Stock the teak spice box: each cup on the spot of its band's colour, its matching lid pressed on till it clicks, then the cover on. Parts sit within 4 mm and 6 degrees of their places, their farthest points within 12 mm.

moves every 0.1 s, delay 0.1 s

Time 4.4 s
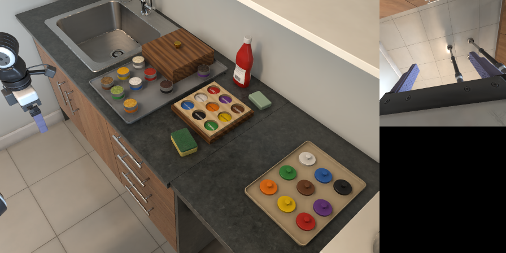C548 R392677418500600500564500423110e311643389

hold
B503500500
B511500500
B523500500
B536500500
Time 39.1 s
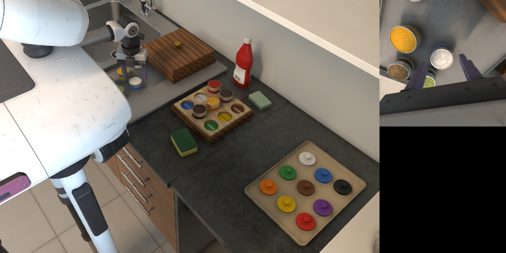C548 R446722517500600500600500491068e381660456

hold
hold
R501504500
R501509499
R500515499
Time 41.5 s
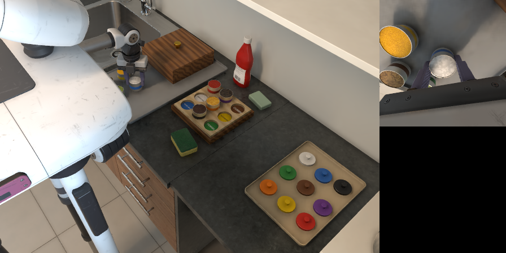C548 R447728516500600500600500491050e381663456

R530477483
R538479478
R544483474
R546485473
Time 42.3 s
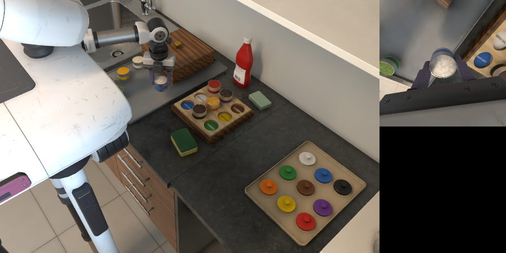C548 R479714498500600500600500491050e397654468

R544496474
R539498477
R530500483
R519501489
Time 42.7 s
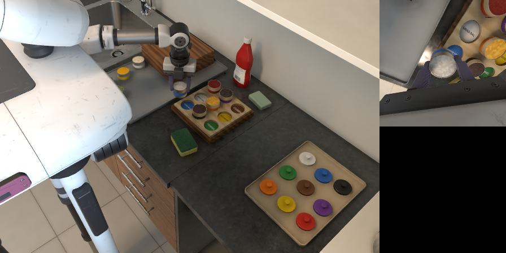C548 R496713489500600500600500491050e409653475

R509500495
hold
hold
hold
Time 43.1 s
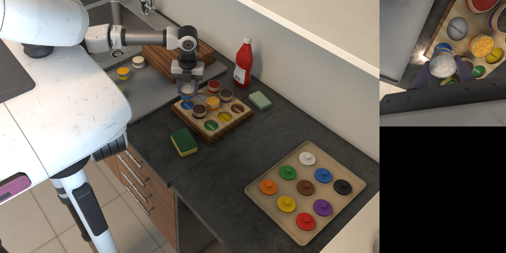C548 R500713487500600500600500491050e411653476

R500505499
R501511499
R501518499
R500522499
R500521499
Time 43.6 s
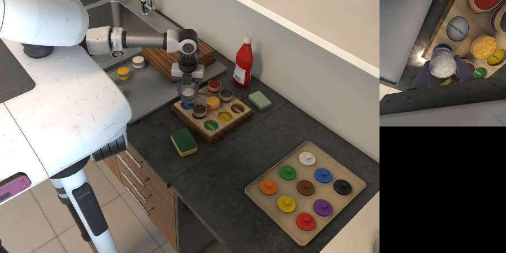C548 R500718486500600499600500491050e411656476

R500517500
R500511500
R500506500500500500518
R500503500
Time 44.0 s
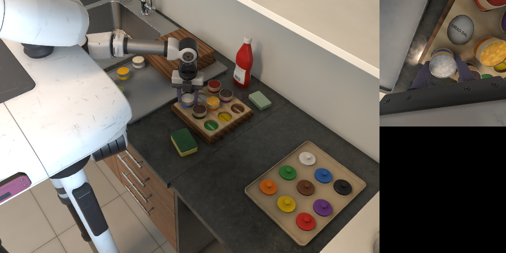C548 R500724486500600500600500491050e411658477

hold
hold
hold
hold
R500492500
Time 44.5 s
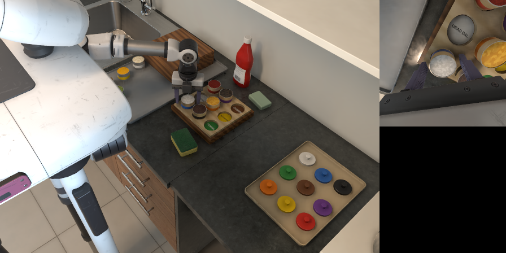C548 R500725486500600499600500491068e411658477

R500483500
R498471500e496489497
R494465501e493486495
R481469505e482487490
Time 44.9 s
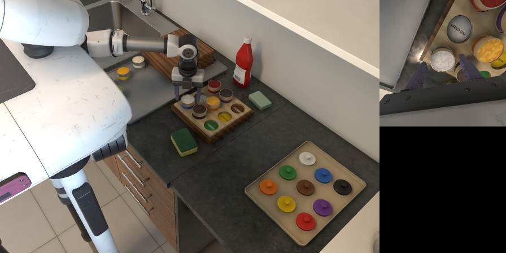C548 R500717486500600500600500491068e410654476

R467479509e472492485
R453492512
R446501513
R443506515
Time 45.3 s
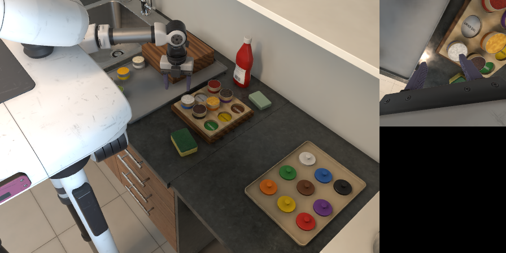C548 R485710490500600500600500491068e395653467

R443507515
R444509515
R444511515
R444513515
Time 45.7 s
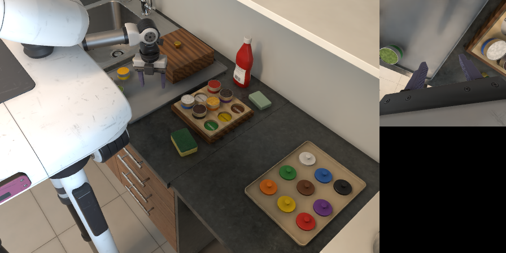C548 R462713496500600500600499491068e380657454

R444514514
R446515514
R449516513
R460514510
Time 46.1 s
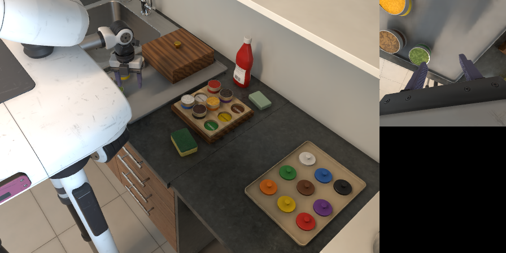C548 R439719501500600499600500491068e370661441

R474510506
R487505503
hold
hold
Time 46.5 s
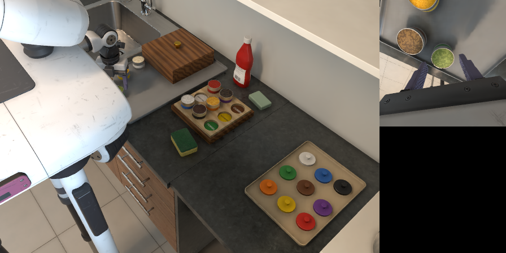C548 R429722503500600500600500491068e368662438

hold
R501504501
R501509501
R501515500
R501518500
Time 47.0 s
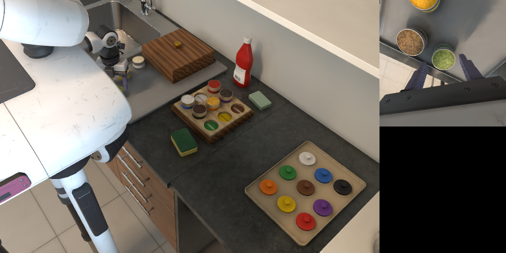C548 R430724503500600500600500491068e368664438

R500515500
R500509500500500500460
R500504500500500500460
R500502500500500500460
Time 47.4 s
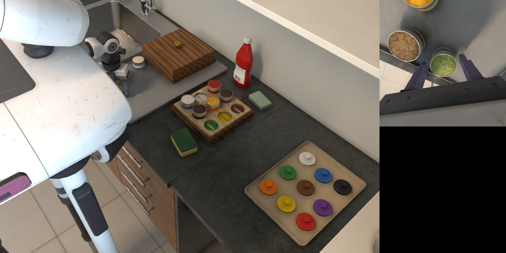C548 R430730503500600499600500491068e368666439

R500501500500500500460
R500501500500500500460
R500500500500500500490
R500500500500500500490
R500500500500500500490
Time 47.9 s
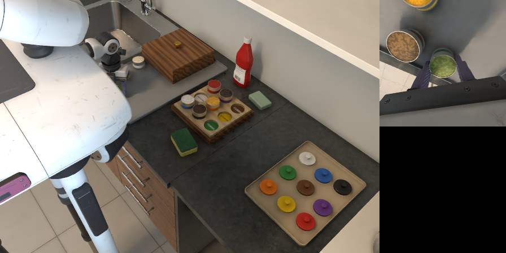C548 R430730503500600500600500491050e368666438

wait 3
R501495500
R503489498
R512482494
R522478489
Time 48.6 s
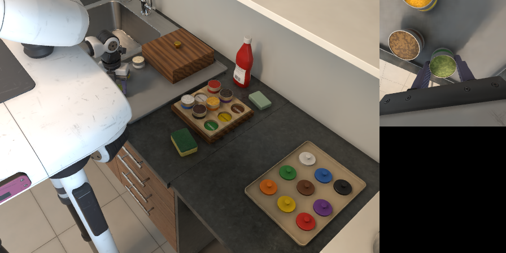C548 R432726502500600500600500491050e368664439

R534477484
R543480479
R549482476
R551484475
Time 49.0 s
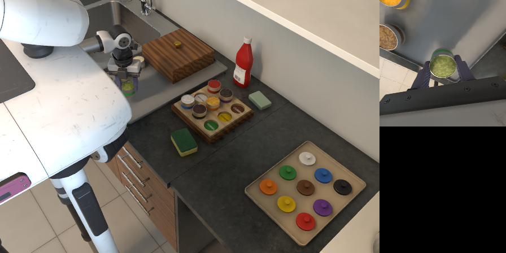C548 R448718495500600500600500491050e373659446

R551486475e523494528
R552487475
R552488475
R552488475
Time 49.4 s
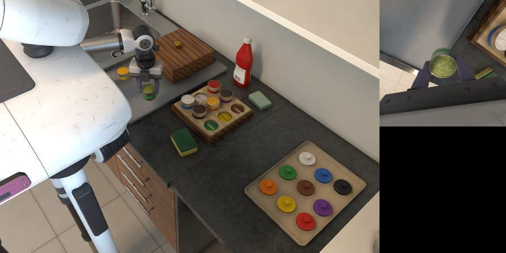C548 R469712485500600500600500491050e384655458

R552490475
R553492474
R553496475
R553499475
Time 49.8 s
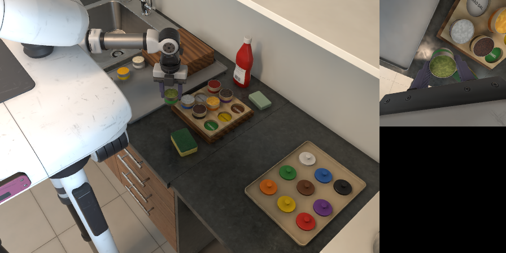C548 R491709475500600500600500491050e402651471

R552502474
R552504474
R549505476
R543506479
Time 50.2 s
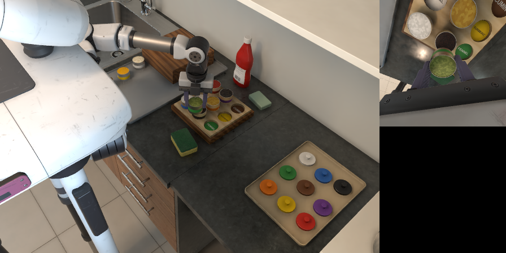C548 R512710465500600499600500491050e424649480

R532506485
R521504490
R510502495
hold
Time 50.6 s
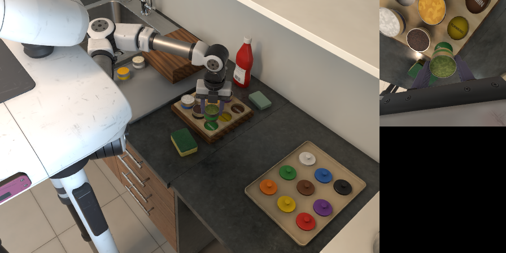C548 R522712460500600499600500491050e435649482

hold
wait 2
R500505501
R500511501
R500519501
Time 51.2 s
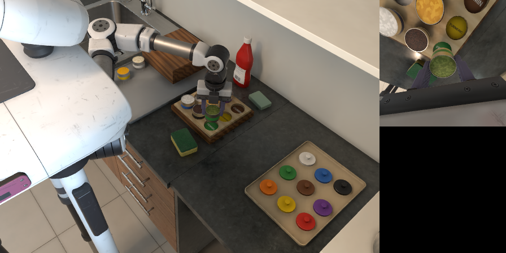C548 R522714460500600499600500491050e435651482

R499524500501500500500
R499523500
R500518500
R500511501
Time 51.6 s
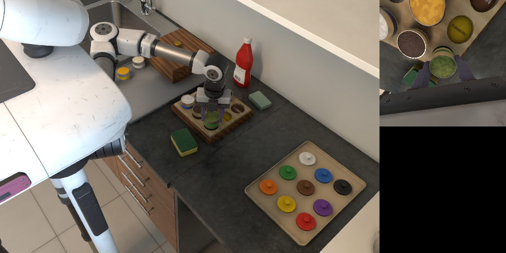C548 R522723460500600500600500491050e436655483

R500507501500500500518
hold
hold
hold
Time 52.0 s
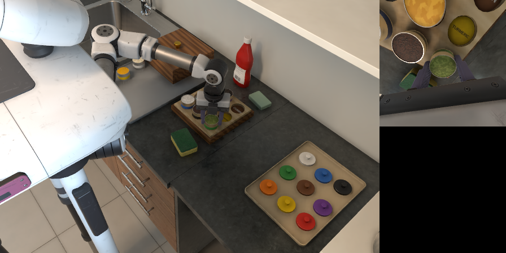C548 R522725461500600500600500491050e436655483

hold
hold
hold
hold
R500494500
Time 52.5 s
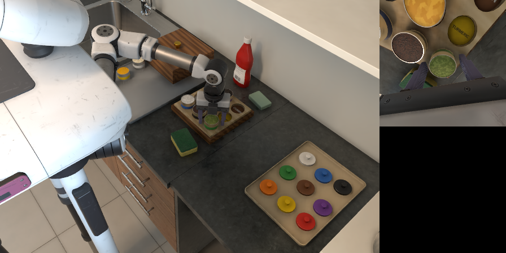C548 R522725461500600500600500491068e436655483

R500487500
R499475501
R497468504
R491467512
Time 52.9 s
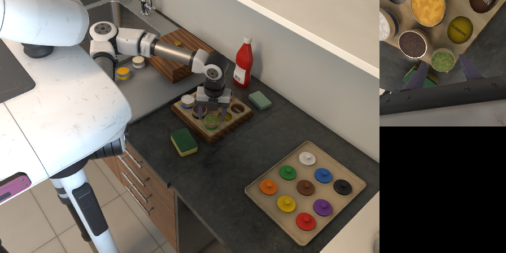C548 R521716461500600500600500491068e434651482

R483473521501500500500
R473483532
R467492541502500500500
R464497546502500500500
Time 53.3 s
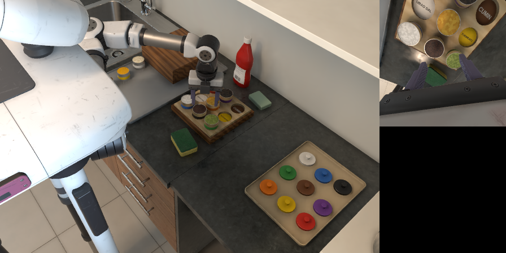C548 R512708473500600502600500491068e422648479

R463499547503500500500
R463500546503500500500
R463500546503500500500
R463501547
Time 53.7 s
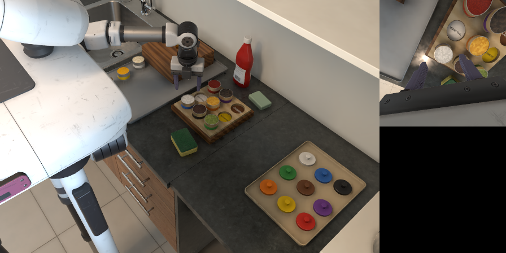C548 R496708492501600505600500491068e407650474

R463502547503500500500
R463502547
R463502546503500500500
R463503546503500500500
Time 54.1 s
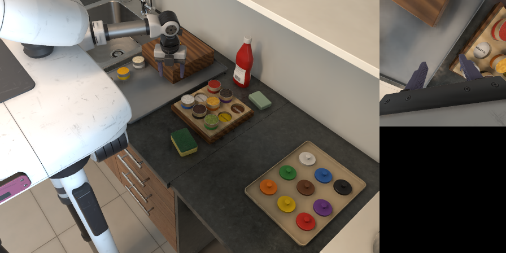C548 R481709511501600508600500491068e398652469

R463504546503500500500
R463505547503499500500
R463505547503499500500
R463506546503500500500
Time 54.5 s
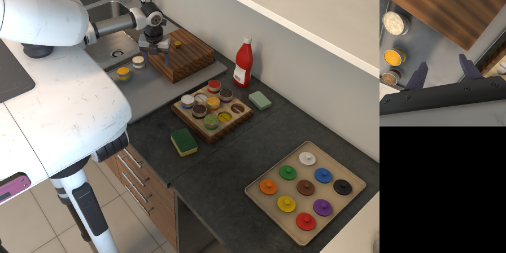C548 R465711530501599512600500491068e394654467

R464507545503500499500
R465509544503500500500
R468511541503500500500
R475515532
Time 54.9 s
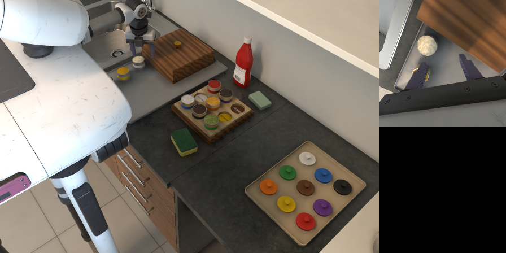C548 R450714547501599515600500491068e395658467

R483518522
R492517512501500500500
R498513504
R501507500
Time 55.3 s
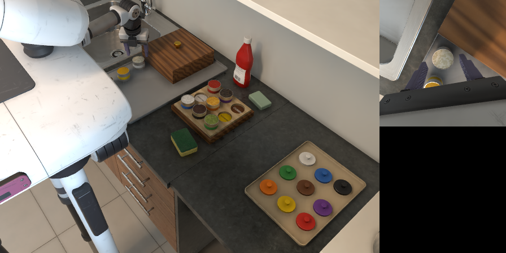C548 R445721553502599516600500491068e396661468

hold
R500500500
hold
R500501500
R500504500
R499510500
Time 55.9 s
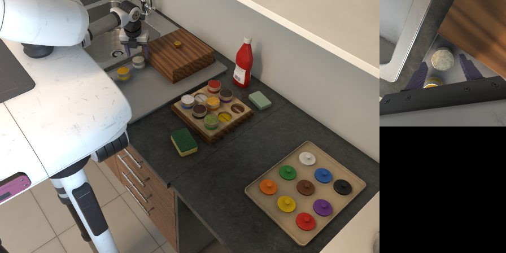C548 R445722553502599517600500491068e396662468

R499516500
R499520500e499514500
R500516500
R500510500500500500460
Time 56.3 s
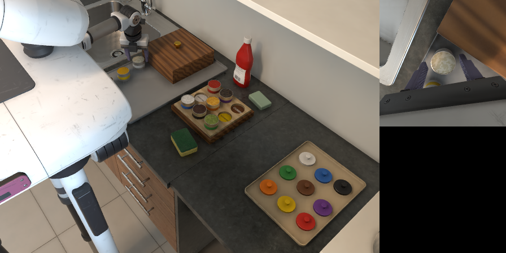C548 R445728553502599516600500491068e395667468

R500505500500500500460
R500503499500500500460
hold
R500500500500500500460
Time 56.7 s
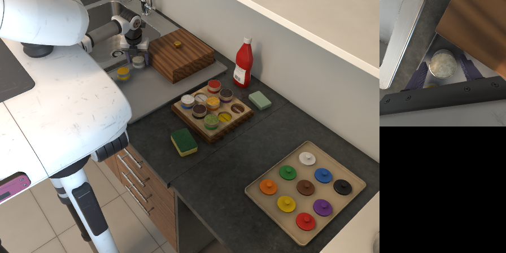C548 R445730553502599516600500491056e395667468

R500500500500500500460
R500500500500500500490
R500500500500500500490
R500500500500500500490
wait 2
R501493500
R502484498
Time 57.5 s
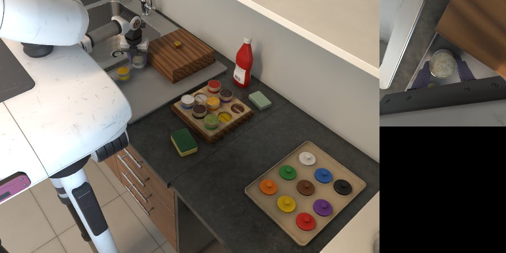C548 R445730553501599516600500491050e395667468

R507470494
R513461489
R521457482
R529461476
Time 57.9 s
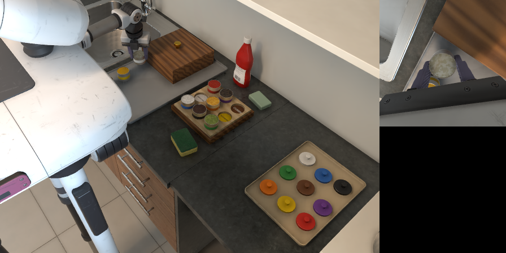C548 R449718550502599517600500491050e395659468

R536471470
R541482466
R544490463
R545495462
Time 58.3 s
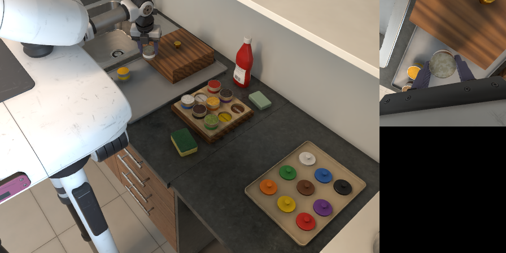C548 R464707538501599517600500491050e397653468

R544498462
R545500462
R545502462
R545504462
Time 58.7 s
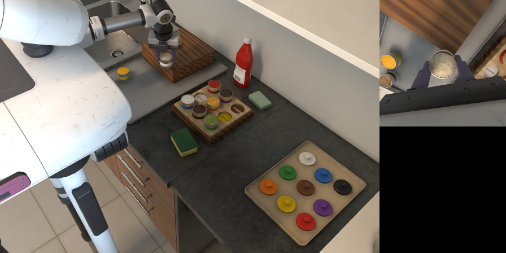C548 R483706522502599517600500491050e404651472

R545506462e526503513
R544508463e529503513
R543510464e532503513
R540511467
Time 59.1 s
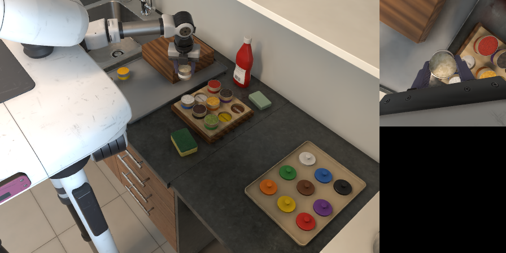C548 R501709507501599517600500491050e415651477

R531509474
R520507483
R509503492
R503501497
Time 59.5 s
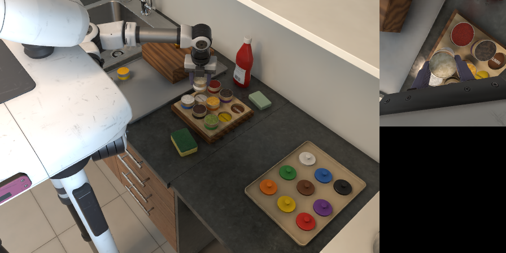C548 R513713498502599516600500491050e423652480

hold
hold
R500505500
R500511500
R500520500
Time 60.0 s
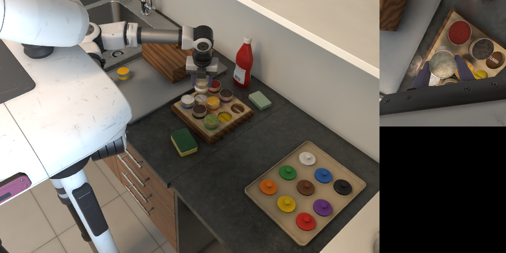C548 R513714498502599516600500491050e423653480

R500524500
R500523500
R500517500
R500511500
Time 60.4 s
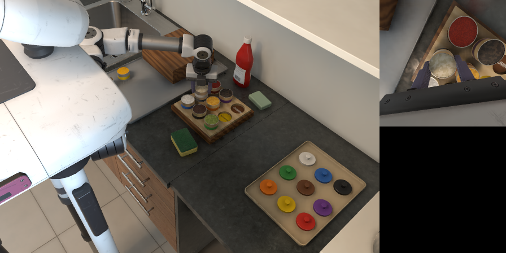C548 R513723498502599516600500491050e423657481

R500507500500500500518
hold
hold
R500501500
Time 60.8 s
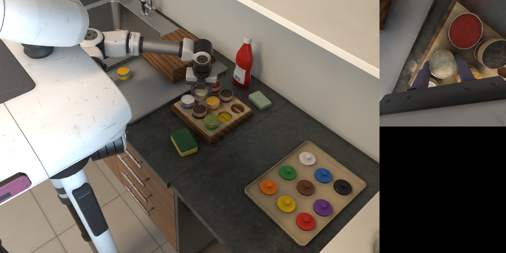C548 R513725498502599516600500491065e423658481

hold
hold
hold
R500494500
R500487500
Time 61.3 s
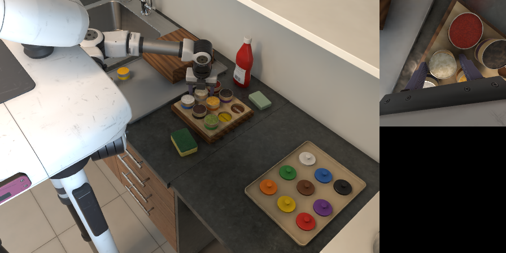C548 R513725498502599516600500491068e423658481

R499476501
R496468502
R488468505
R478473510499500500500
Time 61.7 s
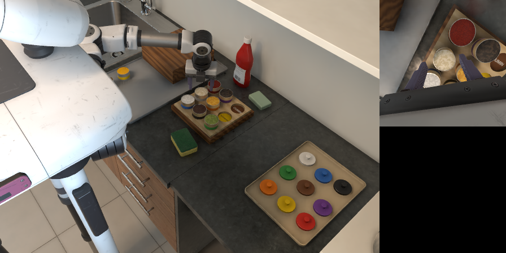C548 R511714499502599517600500491068e421652479

R465484516498500501500
R455493521497500501500
R449501523497500500500
R448504523496500500500
